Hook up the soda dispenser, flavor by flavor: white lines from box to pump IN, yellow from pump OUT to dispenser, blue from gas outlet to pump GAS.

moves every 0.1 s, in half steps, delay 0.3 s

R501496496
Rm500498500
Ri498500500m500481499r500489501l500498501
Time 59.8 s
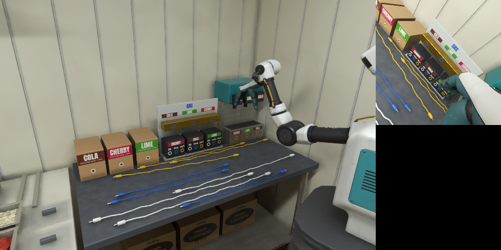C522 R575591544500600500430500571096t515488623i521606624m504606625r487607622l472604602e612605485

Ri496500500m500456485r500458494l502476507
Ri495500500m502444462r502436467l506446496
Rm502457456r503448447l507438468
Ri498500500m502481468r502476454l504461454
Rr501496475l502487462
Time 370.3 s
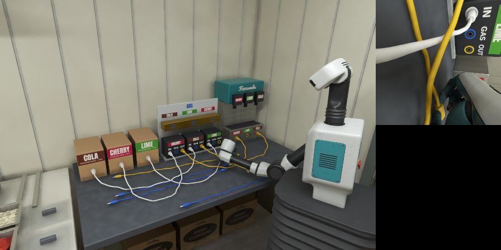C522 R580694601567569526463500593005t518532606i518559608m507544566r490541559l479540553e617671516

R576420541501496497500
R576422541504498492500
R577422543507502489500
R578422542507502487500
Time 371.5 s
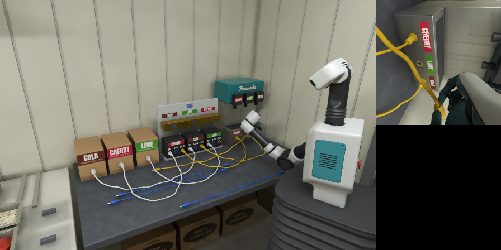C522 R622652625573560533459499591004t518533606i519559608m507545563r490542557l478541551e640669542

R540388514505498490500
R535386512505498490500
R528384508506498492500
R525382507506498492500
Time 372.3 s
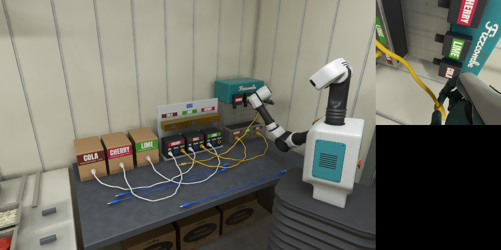C522 R638610632579547538457498590004t518533606i519559608m507545563r490542557l478541551e642650562

R525382505506498492500t500512494i502488493
R524382503506498492500t501514493i503486492
R523382499506496492500t501515492i503485491
R524384497506496492500t502517490i504484489
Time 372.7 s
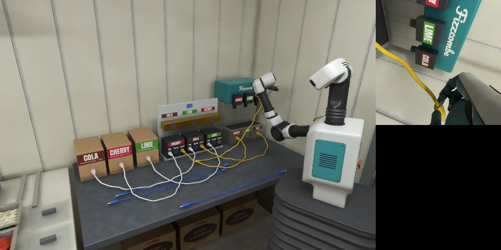C522 R643587634581541541456498590004t518533606i519558609m507545563r490543556l478541551e636636567

R525382492506494492500t501517490
R525384488506494494500
R522388485507494496500
R521394481507494496500
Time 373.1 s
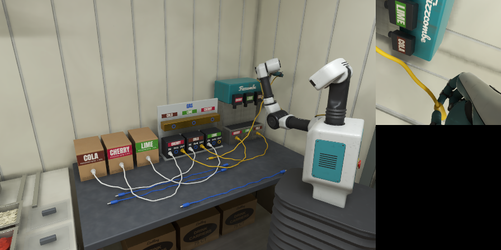C522 R648565635582535544454497589004t519533606i518558608m507545563r490543556l478541551e630620570

R519402479507492496500
R517408480505492496500
R516414478506494498500
R516418478506496498500t500515492i503485491
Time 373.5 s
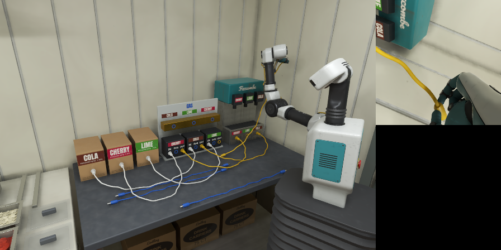C522 R652544633582531549450495586004t519533606i518558608m507545563r490543556l478541551e625602570

R516422478506494498500t501517491i504484490
R516422476505494496500t500513493i503487492m500500499l500501499
R517424474505494496500
R518426471505496496500t500509495i502490495
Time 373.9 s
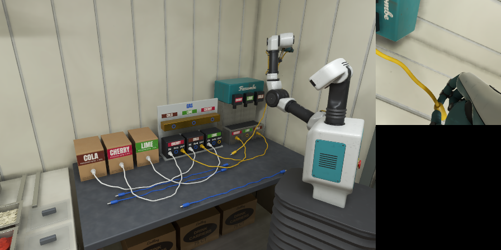C522 R655527630580528553447494584004t519533606i519558608m507545563r490543556l478541551e623587567

R525428465506496498500t500507496i502492496
R527432458506494498500
R530440450507494496500t499507496
R534448443507496496500t499509495i501490494
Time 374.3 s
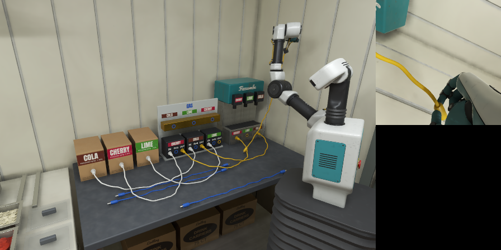C522 R659513625579525556444492582004t519533606i518558608m507545562r490543556l478542550e623574562

R537460438507496496500t500511494i502488493l500499501
R538470433507496496500t501512493i502487492
R539482431507496496500t501514492i502485491
R541488430507498496500t501509496i499489494l501500500
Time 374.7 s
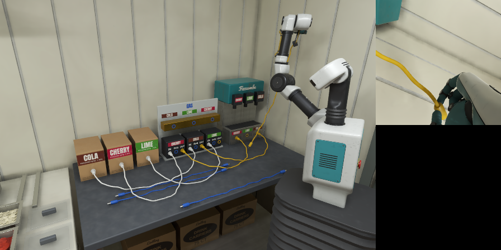C522 R665502616577521560441490580004t518533606i518559608m507545562r490543556l478542550e624565558

R538494435505498496500t501507497i499491495
R532498442505498496500t501509496i499489494
R525498452t501508496i501490495
R518498465504498499500t500507496i501492495
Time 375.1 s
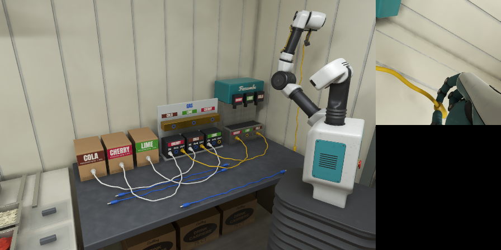C522 R672499604576515563438488578003t517534606i520559608m507545562r490543556l478542551e624562556

R510498478
hold
R501496496
hold
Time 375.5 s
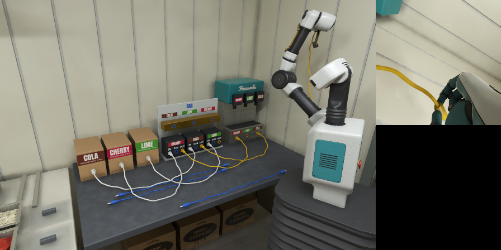C522 R677500596575512565437487576004t518533606i518559608m507545562r490543556l478542551e623560555

hold
hold
hold
R502496493
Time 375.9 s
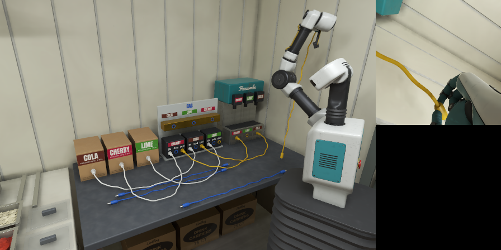C522 R677500596575512564437487576004t518533606i518559608m507545562r490543556l478542551e623560555

hold
R502496493
hold
hold
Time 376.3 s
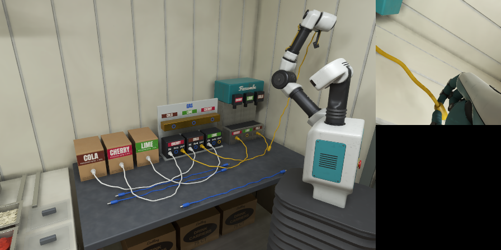C522 R677500595575512564437487576004t518533606i518559608m507545562r490543556l478542551e623560555

hold
hold
hold
hold
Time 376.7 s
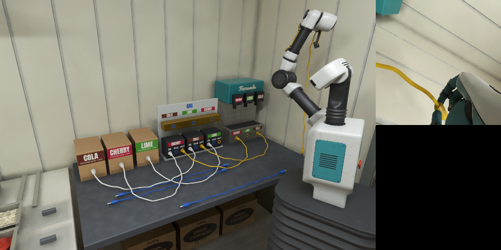C522 R677500595575512564437487576004t518533606i518559608m507545562r490543556l478542551e623560555

hold
hold
hold
hold
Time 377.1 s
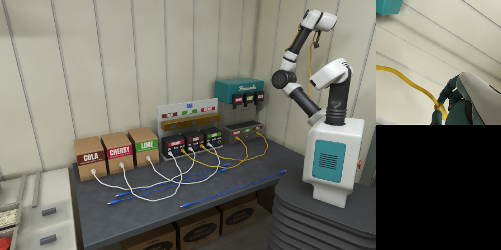C522 R677500595575512564437487576004t518533606i518559608m507545562r490543556l478542551e623560555

hold
hold
hold
hold
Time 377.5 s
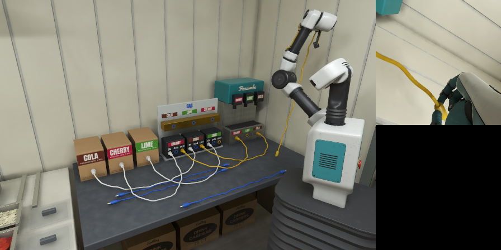C522 R677500595575512564437487576004t518533606i518559608m507545562r490543556l478542551e623560555

hold
hold
hold
hold
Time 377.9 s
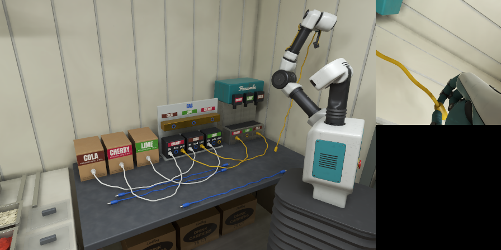C522 R677500595575512564437487576004t518533606i518559608m507545562r490543556l478542551e623560555

hold
hold
hold
hold
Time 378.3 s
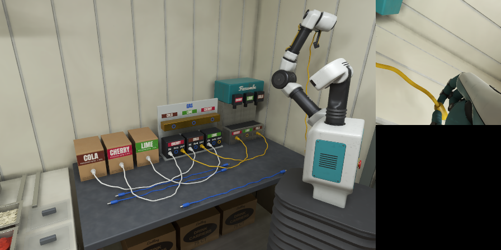C522 R677500595575512564437487576004t518533606i518559608m507545562r490543556l478542551e623560555

hold
hold
hold
hold
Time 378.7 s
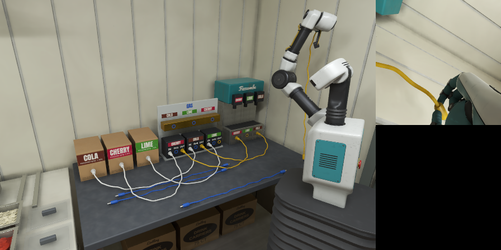C522 R677500595575512564437487576004t518533606i518559608m507545562r490543556l478542551e623560555

hold
hold
hold
hold
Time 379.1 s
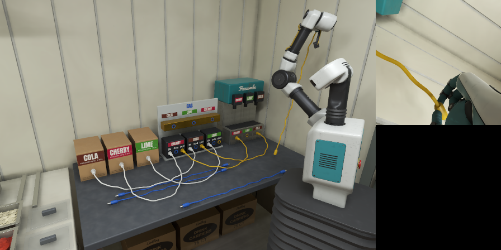C522 R677500595575512564437487576004t518533606i518559608m507545562r490543556l478542551e623560555

hold
hold
hold
hold
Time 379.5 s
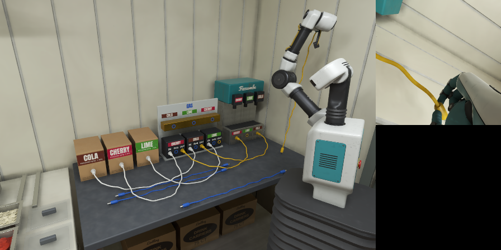C522 R677500595575512564437487576004t518533606i518559608m507545562r490543556l478542551e623560555

hold
hold
hold
hold
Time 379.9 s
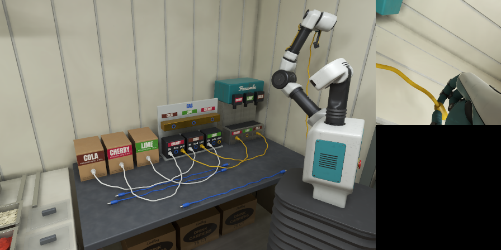C522 R677500595575512564437487576004t518533606i518559608m507545562r490543556l478542551e623560555

hold
hold
hold
hold
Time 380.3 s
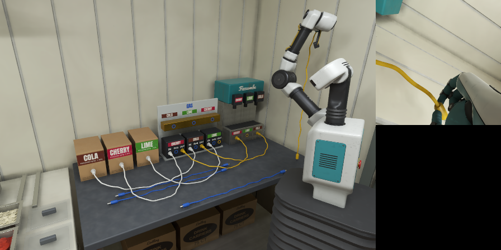C522 R677500595575512564437487576004t518533606i518559608m507545562r490543556l478542551e623560555

hold
hold
hold
hold
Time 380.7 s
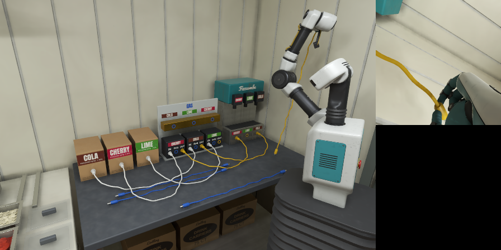C522 R677500595575512564437487576004t518533606i518559608m507545562r490543556l478542551e623560555

hold
hold
hold
hold
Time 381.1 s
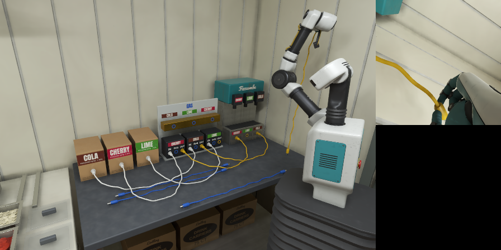C522 R677500595575512564437487576004t518533606i518559608m507545562r490543556l478542551e623560555

hold
hold
hold
hold
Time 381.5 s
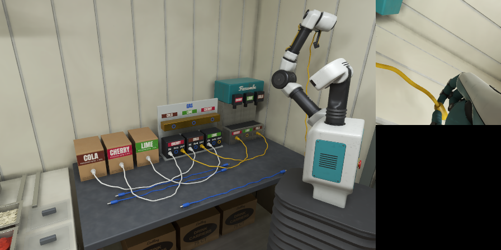C522 R677500595575512564437487576004t518533606i518559608m507545562r490543556l478542551e623560555

hold
hold
hold
hold
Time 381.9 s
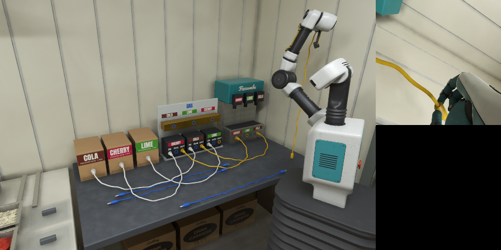C522 R677500595575512564437487576004t518533606i518559608m507545562r490543556l478542551e623560555

Rt500506497i502491495
hold
hold
hold
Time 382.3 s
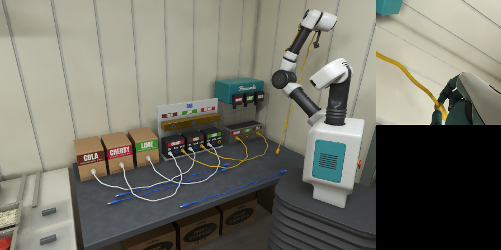C522 R677500595575512564437487576004t518533606i518559608m507545562r490543556l478542551e623560555

hold
hold
hold
hold
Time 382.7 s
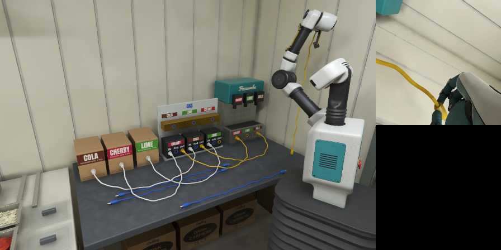C522 R677500595575512564437487576004t518533606i519559608m507545562r490543556l478542551e623560555

hold
hold
hold
hold
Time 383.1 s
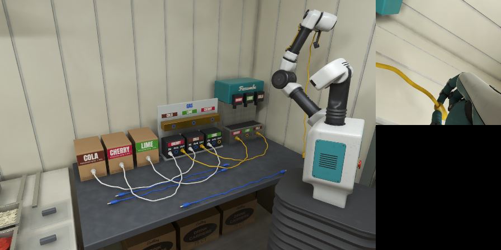C522 R677500595575512564437487576004t518533606i519559608m507545562r490543556l478542551e623560555

hold
hold
hold
hold
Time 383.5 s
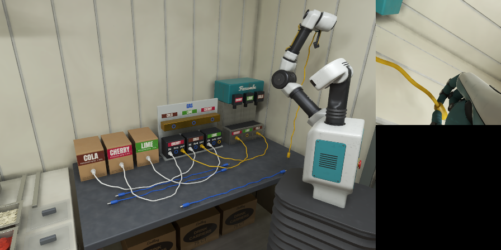C522 R677500595575512564437487576004t518533606i519559608m507545562r490543556l478542551e623560555

hold
hold
hold
hold
